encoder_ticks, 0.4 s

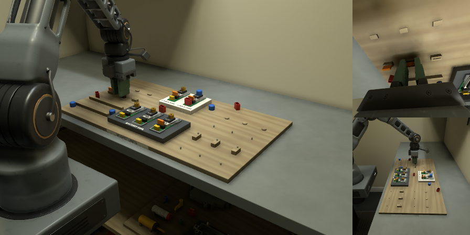R joints -24 34 97 0 49 28, 501 200 36, 1 0 -100, -6 -100 0, 18. Torso joints 462. Base. Camera -215 -549 426, 72 54 -43, 59 -81 -2
1770,2432,3149,2047,2607,2363,18,462,0,0,2048

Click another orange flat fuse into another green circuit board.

1770,2407,3145,2047,2637,2362,0,462,0,0,2048
